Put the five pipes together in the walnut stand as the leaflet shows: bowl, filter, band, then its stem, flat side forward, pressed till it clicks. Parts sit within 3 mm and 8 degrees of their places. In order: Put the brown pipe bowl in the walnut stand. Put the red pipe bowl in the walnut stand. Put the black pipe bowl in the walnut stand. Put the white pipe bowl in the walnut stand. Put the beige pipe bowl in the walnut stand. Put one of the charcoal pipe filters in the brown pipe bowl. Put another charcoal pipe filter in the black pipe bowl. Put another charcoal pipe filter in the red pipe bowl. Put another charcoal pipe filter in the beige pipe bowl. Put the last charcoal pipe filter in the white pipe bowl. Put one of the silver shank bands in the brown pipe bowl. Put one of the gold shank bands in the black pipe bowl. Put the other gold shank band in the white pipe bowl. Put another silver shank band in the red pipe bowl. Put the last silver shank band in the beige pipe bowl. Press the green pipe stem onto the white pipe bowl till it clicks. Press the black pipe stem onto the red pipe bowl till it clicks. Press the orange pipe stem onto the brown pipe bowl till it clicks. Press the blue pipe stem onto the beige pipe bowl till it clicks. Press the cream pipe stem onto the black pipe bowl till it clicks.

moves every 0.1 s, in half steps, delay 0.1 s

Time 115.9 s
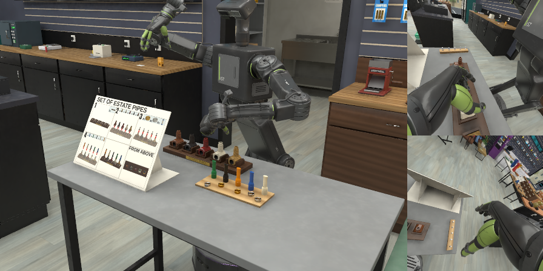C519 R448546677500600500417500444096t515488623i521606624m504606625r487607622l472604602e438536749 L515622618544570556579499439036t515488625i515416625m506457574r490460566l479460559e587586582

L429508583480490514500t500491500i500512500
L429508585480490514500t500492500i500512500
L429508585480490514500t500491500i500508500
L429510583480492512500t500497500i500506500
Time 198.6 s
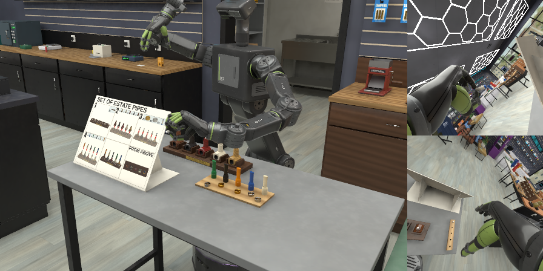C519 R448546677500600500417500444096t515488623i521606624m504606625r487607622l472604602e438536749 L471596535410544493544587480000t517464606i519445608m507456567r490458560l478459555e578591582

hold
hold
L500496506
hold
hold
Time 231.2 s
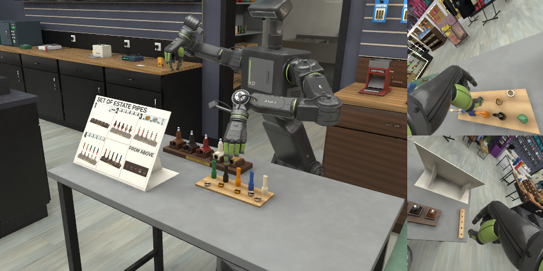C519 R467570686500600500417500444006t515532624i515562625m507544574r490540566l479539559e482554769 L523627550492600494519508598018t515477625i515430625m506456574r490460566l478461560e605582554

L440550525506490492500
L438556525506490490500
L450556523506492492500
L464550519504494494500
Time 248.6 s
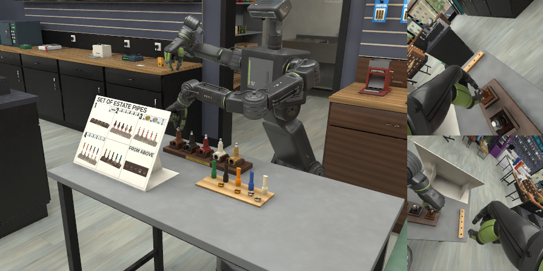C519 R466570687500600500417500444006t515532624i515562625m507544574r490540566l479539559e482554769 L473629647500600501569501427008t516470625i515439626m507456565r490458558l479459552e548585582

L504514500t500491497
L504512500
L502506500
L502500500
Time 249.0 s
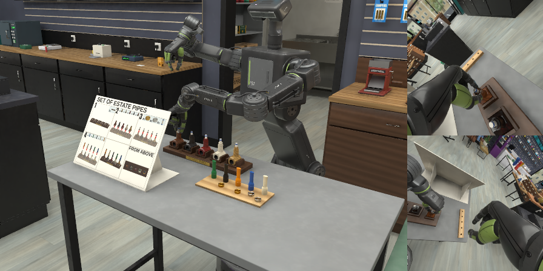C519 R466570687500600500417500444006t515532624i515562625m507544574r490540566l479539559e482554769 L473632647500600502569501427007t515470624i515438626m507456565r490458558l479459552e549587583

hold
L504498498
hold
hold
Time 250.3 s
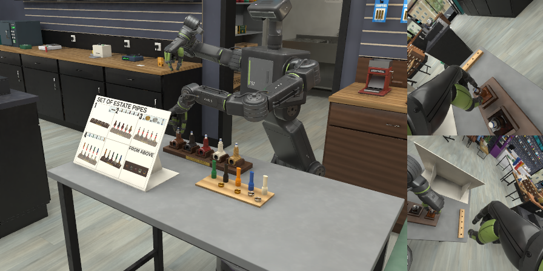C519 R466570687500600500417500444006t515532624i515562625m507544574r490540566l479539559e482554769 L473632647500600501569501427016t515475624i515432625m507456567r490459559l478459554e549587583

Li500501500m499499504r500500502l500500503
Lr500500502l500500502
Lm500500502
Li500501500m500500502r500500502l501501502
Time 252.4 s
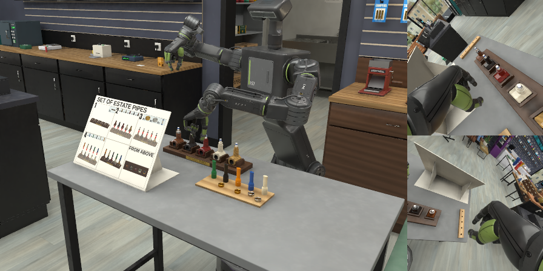C519 R466570687500600500417500444006t515532624i515562625m507544574r490540566l479539559e483554769 L497624598500600501566501425018t515477624i515429626m506456574r490459566l479461560e582584559

L546516409
L546516411498502500500
L546518413498502498500
L546520411
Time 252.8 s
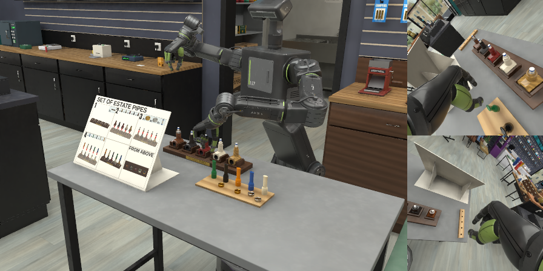C519 R467570687500600500417500444006t515532624i515562625m507544574r490540566l479539559e483554769 L506628578499600501565501424018t515477624i515429626m506456574r490459566l479461560e594584556

L541528419500502500500
L535540429
L529552444
L519560466498502498500e500514504
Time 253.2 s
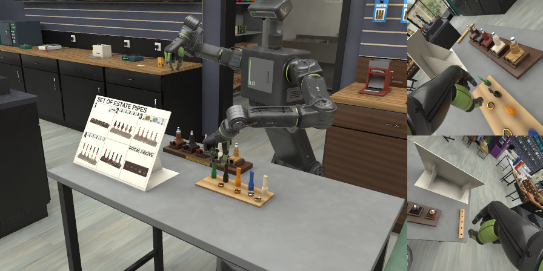C519 R467570686500600500417500444006t515532624i515562625m507544574r490540566l479539559e483554769 L515635560499600501564501423018t515477624i515429626m506456574r490459566l479461560e601585555

L510554482
L504538494
L502522500
hold
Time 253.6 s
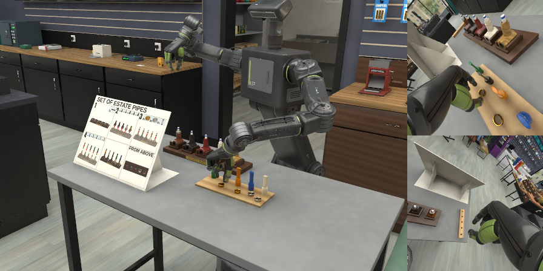C519 R467570686500600500417500444006t515532624i515562625m507544574r490540566l479539559e482554769 L518646555500600500563500422018t515477624i515429626m506456574r490459566l479461560e601589556

hold
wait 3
L500498502
hold
hold
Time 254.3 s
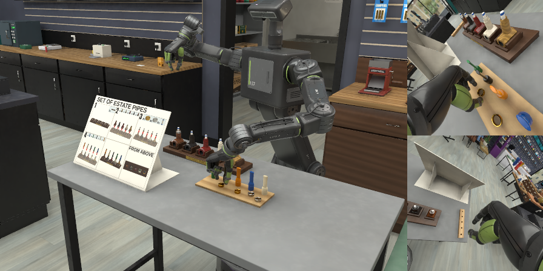C519 R467570686500600500417500444006t515532624i515562625m507544574r490540566l479539559e482554769 L518647555500600500563500422018t515477624i515429626m506456574r490459566l479461560e600589556

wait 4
L502502502
L502506504500500502500
L502514502
L502520500t500499500i500502500
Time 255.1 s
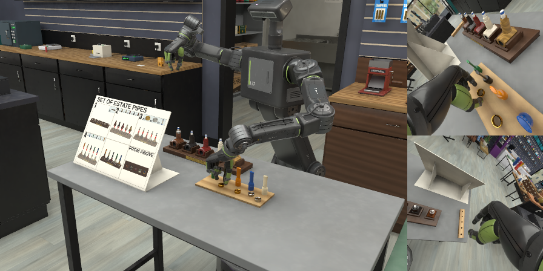C519 R467570686500600500417500444006t515532624i515562625m507544574r490540566l479539559e482554769 L518648556500600500563500422018t515477624i515429626m506456574r490459566l479461560e600590556

L502514502t501495499i501506499m500500499r500500499l500500499
L502506502t500499500i500501500m500500499r500501500l500499500
Lt500496499i500504499r500500499l500500499
Lt500502500i500499500m500500501r499500500l500500501
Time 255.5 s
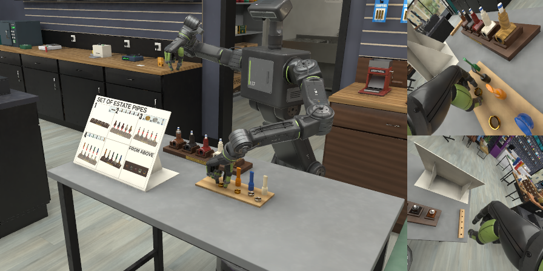C519 R467570686500600500417500444006t515532624i515562625m507544574r490540566l479539559e482554769 L518651556500600500563500422014t515474624i516433625m506456574r490459566l479461559e600591557

Lt500497500i500503500m500500499r500500499l500500499
Lt500496499i500505499m500500497r500500497l500500497
Ll501500497
Lt500495499i500506499m500500497r500500497l501499497
Lm500500497r500500497l501499498
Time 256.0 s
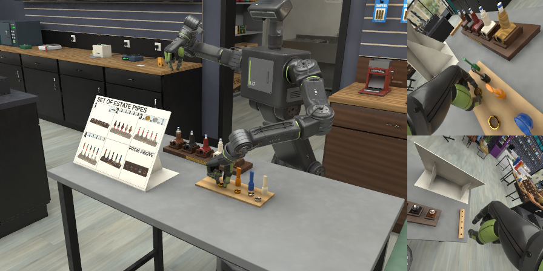C519 R467570686500600500417500444006t515532624i515562625m507544574r490540566l479539559e482554769 L518652556500600500563500422010t515471623i515436625m506456571r490460563l479461557e600591557

Lm500500497l500500498
Lt500495500m500500497r500500497l500500498
Li501505499m500500497l500500498
Lt500494499m500500497r500499498l500499498
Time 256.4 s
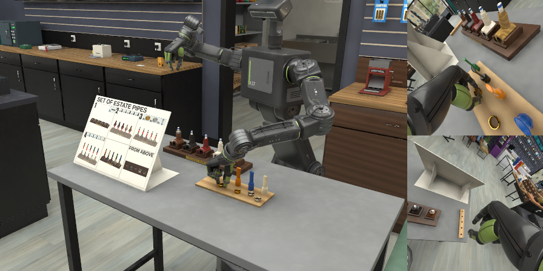C519 R467570686500600500417500444006t515532624i515562625m507544574r490540566l479539559e482554769 L518651556500600500563500422009t515471624i515437625m506456568r490460560l479460554e600591557

L502494500i501506499m500499498
L502470502
L500442502t500494499m500499499r499499499
L500428504
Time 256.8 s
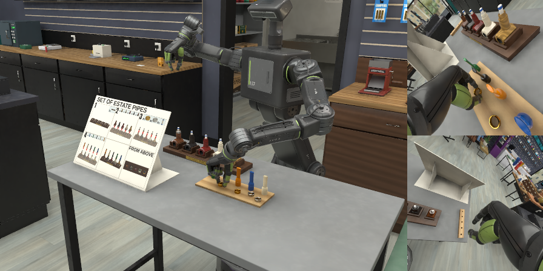C519 R467570686500600500417500444006t515532624i515562625m507544574r490540566l479539559e482554769 L518649556500600500563500422008t515470624i516437625m506456565r490459559l479459553e601590557

L498424508502502500500
L496422520502504500500i501507498r500499499e494468492
L489422532500506500500
L481430552500510498500
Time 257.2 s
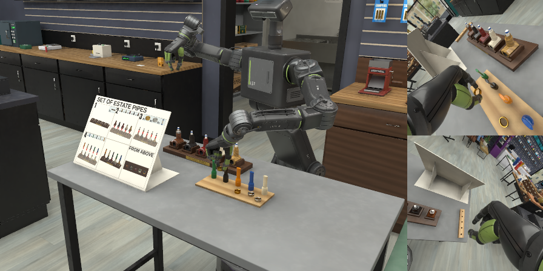C519 R467569686500600500417500444006t515532624i515562625m507544574r490540566l479539559e482554769 L517631558499600500562501421008t515470624i516438625m506455564r490458558l479459552e601582554

L475442574500516498500t501493498
L468458589500520500500
L466472597500520500500
L466478599500520500500e444496511
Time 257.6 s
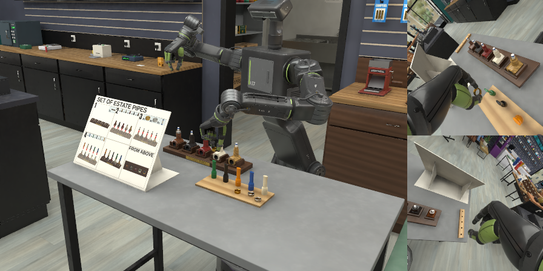C519 R467570686500600500417500444006t515532624i515562625m507544574r490540566l479539559e482554769 L510620575500600500551500414008t515469624i516438625m506455564r490458557l479459552e592581555

L466480597502520500500e438494515
L466480597502522500500e434494519
L466480597500522500500
L466480597500520500500
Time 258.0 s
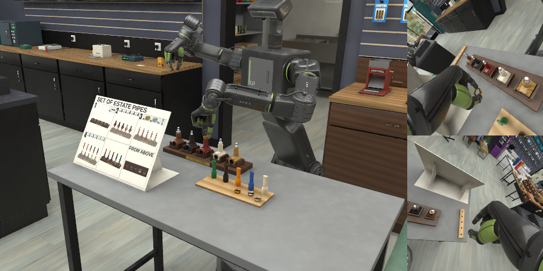C519 R467570687500600500417500444006t515532624i515562625m507544574r490540566l479539559e482554769 L503617593501600500539500408008t515469624i516438625m506455564r490458557l479459552e582580558

L468480597502520500500
L468480597502520500500
L468484595500520500500
L468496591500520500500e431492549
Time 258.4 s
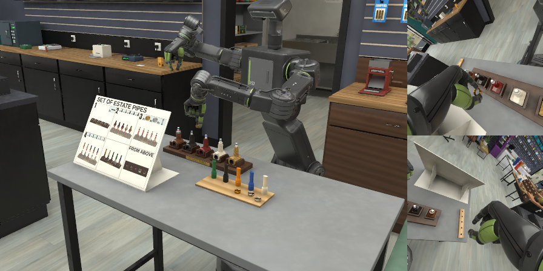C519 R466570687500600500417500444006t515532624i515562625m507544574r490540566l479539559e482554769 L495613615501600501524500403008t515469624i516438625m506455564r490458557l479459552e566579565

L473512584500518502500
L481536562500514502500
L491552538502508500500
L498548516
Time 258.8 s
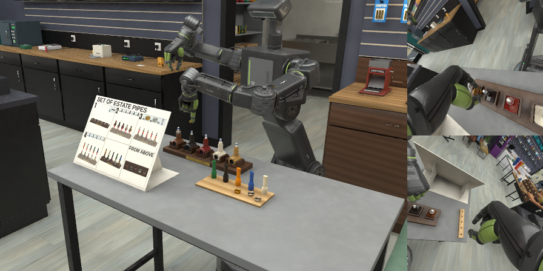C519 R466570687500600500417500444006t515532624i515562625m507544574r490540566l479539559e482554769 L489616633501600500511500401008t515469624i516438625m506455564r490458557l479459552e553580576

L502532504500500502500
L504514498
hold
hold
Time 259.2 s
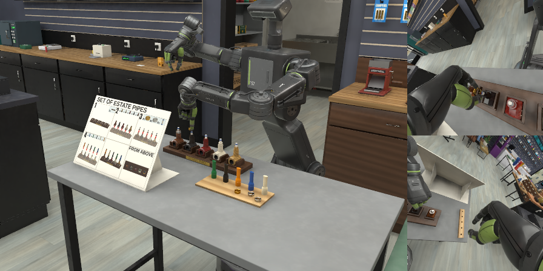C519 R467570686500600500417500444006t515532624i515562625m507544574r490540566l479539559e482554769 L488624635501600500510500400008t515469624i516438625m506455564r490458557l479459552e552584577

hold
L502498500
hold
L504498498
hold
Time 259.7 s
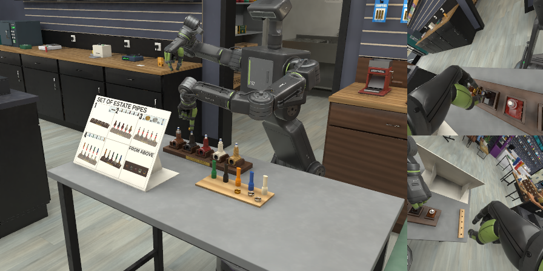C519 R466570687500600500417500444006t515532624i515562625m507544574r490540566l479539559e482554769 L488624635501600500510500400008t515469624i516438625m506455564r490458557l479459552e552584577

hold
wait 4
L506502500
L508504502500500502500
L506506502
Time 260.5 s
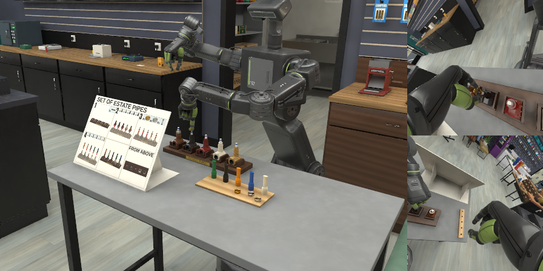C519 R466570687500600500417500444006t515532624i515562625m507544574r490540566l479539559e482554769 L488625635501600500510500400008t515469624i516438625m506455564r490458557l479459552e553585577

L504506500
L504510500
L504514500
L502516500
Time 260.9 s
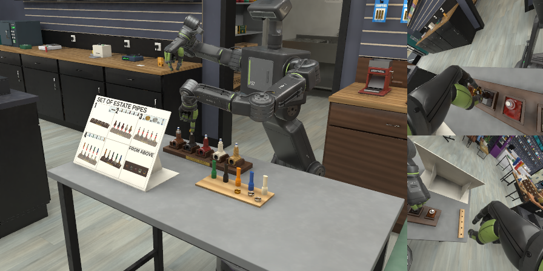C519 R466570687500600500417500444006t515532624i515562625m507544574r490540566l479539559e482554769 L489627635501600500510500400008t515469624i516438625m506455564r490458557l479459552e554586577

L502516500
L504518500
L504516500
L502510498
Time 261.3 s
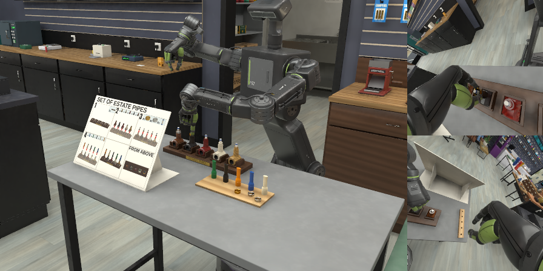C519 R466570687500600500417500444006t515532624i515562625m507544574r490540566l479539559e482554769 L489631635501600500510500400008t515469624i516438625m506455564r490458557l479459552e554589578

L502504498
hold
L504500500
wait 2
Lt501495499i500505499
Lt500498500i500502500
Lt500501500i500499500
Lt500503500i500497500
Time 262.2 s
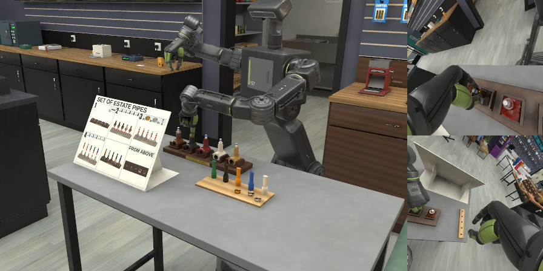C519 R466570687500600500417500444006t515532624i515562625m507544574r490540566l479539559e482554769 L489632635501600500510500400009t515470624i515437625m507455564r490458557l479459552e554589578

Lt500503500
hold
Li500498500m500501503r500500502l500500502
Lt500501500i500498500m500502504r500500504l501502503
Lt500501500m500500503l500501505
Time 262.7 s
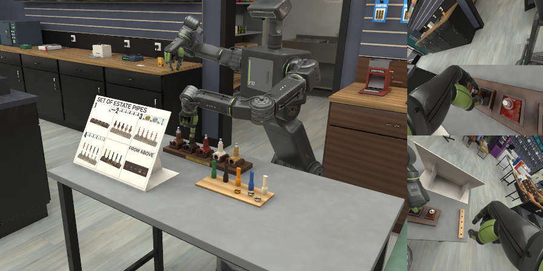C519 R466570687500600500417500444006t515532624i515562625m507544574r490540566l479539559e482554769 L489632635501600500510500400013t515473624i515434625m507455565r490458558l478459553e554589578

Lm500502504r500500504
Lm500502504r500500502l500500504
Lm500502504r500500502l500500502
Lm500500502r500500502
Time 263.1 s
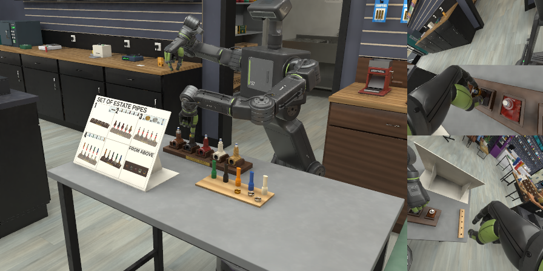C519 R466570687500600500417500444006t515532624i515562625m507544574r490540566l479539559e482554769 L489632635501600500510500400013t515474624i515432625m507458570r490458563l478460558e554589578

L502492500t500503500i499497500m500499502l501500501
L502470500r500501501e494480498
L504444498i500498500r500501501e492466494
L504430496m500499501
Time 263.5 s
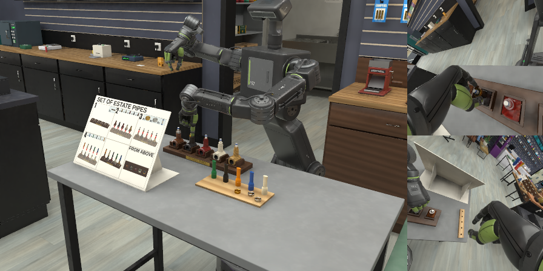C519 R466570687500600500417500444006t515532624i515562625m507544574r490540566l479539559e482554769 L489630635501600500510500400016t515476624i515430625m507458573r490458565l479461559e554587577

L506426494r500501501
L510424484500498500500m500499501
L515428470500494500500r500501501
L527448446502490500500
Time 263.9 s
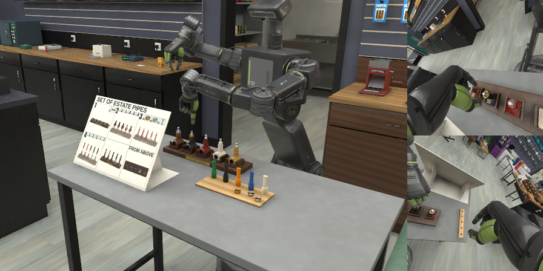C519 R466570687500600500417500444006t515532624i515562625m507544574r490540566l479539559e482554769 L489614633500600500510500401018t515476624i515430625m507457573r490459566l479461560e553580575

L537472423500486500500e551486455
L544498411500484500500e565496451
L546518409500484498500
L546528409500484498500
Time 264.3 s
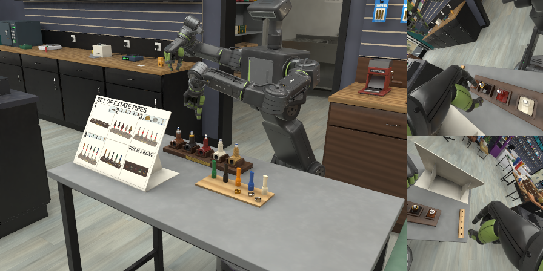C519 R466570687500600500417500444006t515532624i515562625m507544574r490540566l479539559e482554769 L496607619500600500520500402018t515476624i515430625m507457574r490460566l479461560e564576566

L544528411500484500500
L542528411500484500500
L544528411500484500500e568508477
L544528409500484500500e570500479
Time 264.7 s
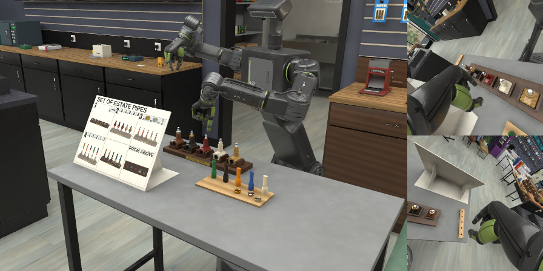C519 R467570687500600500417500444006t515532624i515562625m507544574r490540566l479539559e483554769 L505614599500600501532501405018t515476624i515430625m507457574r490460566l479461560e581580558

L544528407500484500500
L544526411500484500500
L544528409498484500500
L544528411498484500500
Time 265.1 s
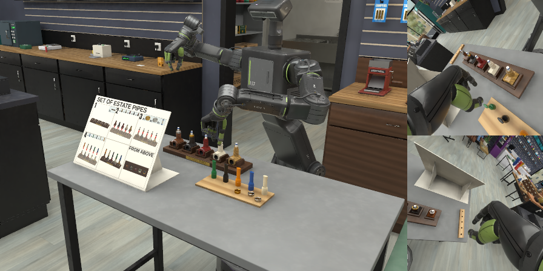C519 R467570687500600500417500444006t515532624i515562625m507544574r490540566l479539559e482554769 L515620579500600501544501410018t515476624i515430625m507457574r490460566l479461560e596581555

L544528411500482498500
L542530411500482498500
L542534413500484500500e528496498
L537544423498486500500e522500500
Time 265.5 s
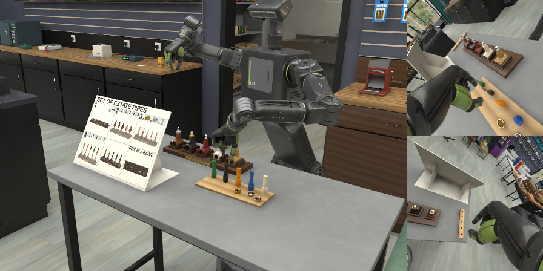C519 R467570686500600500417500444006t515532624i515562625m507544574r490540566l479539559e482554769 L524627559500600501555501416018t515476624i515430625m507457574r490460566l479461560e606582554

L531552435498488500500
L523562456498492500500
L514564474
L506550490500498500500
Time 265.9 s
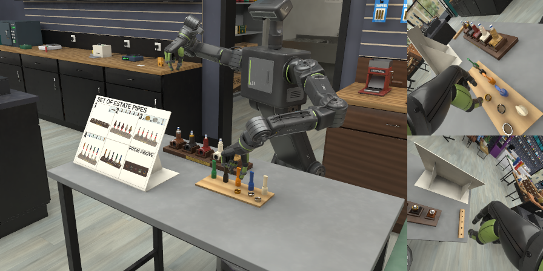C519 R467570686500600500417500444006t515532624i515562625m507544574r490540566l479539559e482554769 L531639544500600501562501422018t515476624i515430625m507457574r490460566l479461560e609584555

L502532500
L502512502
L502502502498500500500
hold
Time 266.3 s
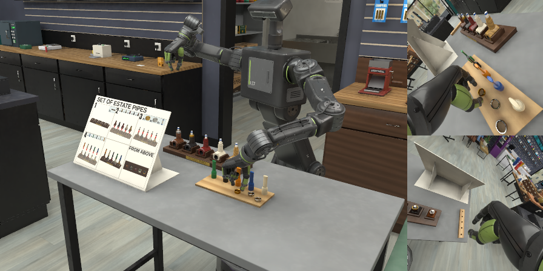C519 R467570686500600500417500444006t515532624i515562625m507544574r490540566l479539559e482554769 L531647543500600501563501422018t515476624i515430625m507457574r490460566l479461560e608587555

hold
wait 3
L500496502
hold
hold
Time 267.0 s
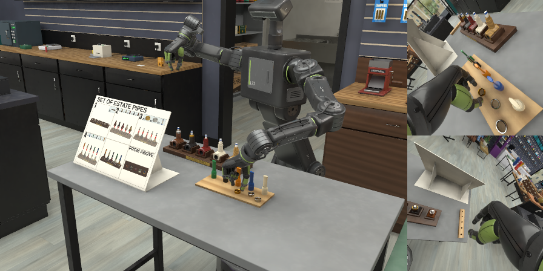C519 R467570686500600500417500444006t515532624i515562625m507544574r490540566l479539559e482554769 L531647543500600501563500422018t515476624i515430625m507457574r490460566l479461560e608587555

hold
L502498502
hold
L502498502
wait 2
L504502502
L506506504
L504514504
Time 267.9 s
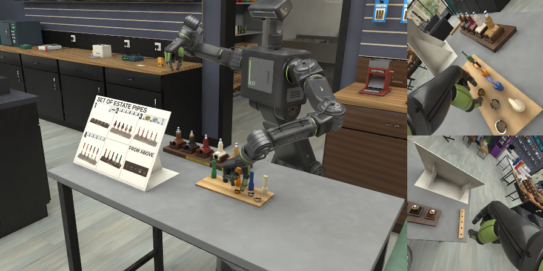C519 R467570686500600500417500444006t515532624i515562625m507544574r490540566l479539559e482554769 L532648543500600501563500422018t515476624i515430625m507457574r490460566l479461560e609587556

L502520502
L500516502t500496499i500505499m500500499r500500499l500500499
L500508502t501498500i500503500m500500501r499500500l500501500
Lt500497500i500504500m499500500r500500499l500500499
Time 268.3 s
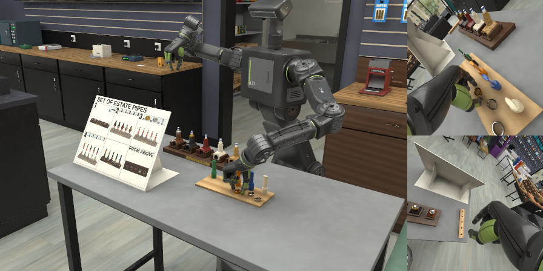C519 R467570686500600500417500444006t515532624i515562625m507544574r490540566l479539559e482554769 L532651543500600501563500422015t515475624i515432625m507457573r490460566l479461559e608589556

Lt501494499i501505499m500500497r500500497l500500498
Lt500495499i500504499l501500497
Lt500494499i500505499m500500497r500500497l501500497
L502498500i500504499m500500497r500500497
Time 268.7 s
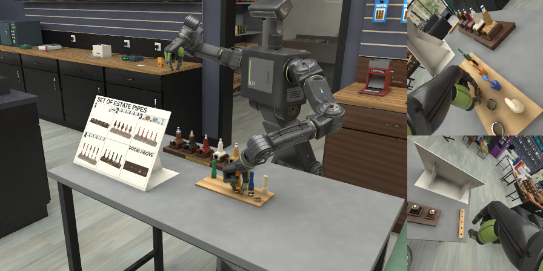C519 R467570686500600500417500444006t515532624i515562625m507544574r490540566l479539559e482554769 L532651543500600501563500422009t515471623i516436625m507457571r490460563l479461557e608589556

Lt500497500i500503500m500500497l500500498
Li500504499m500500497r500499497l500499498
Lt500496499m500500497
Lt501495499i501505499m500499498
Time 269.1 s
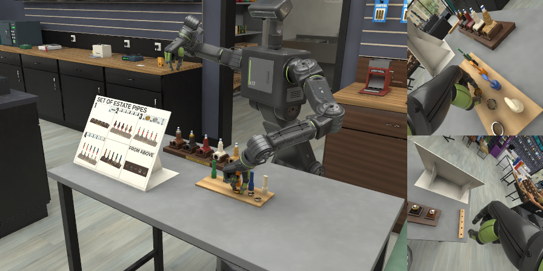C519 R467570686500600500417500444006t515532624i515562625m507544574r490540566l479539559e482554769 L532651543500600501563500422009t515470624i515436625m507457568r490460560l479460554e608589556

Lm500499498r500499499l500499499
Lr500499499
L502494502t500495499l500499499
L502472502t500496499i500504499
L500444502t500498500i500502500m500500501
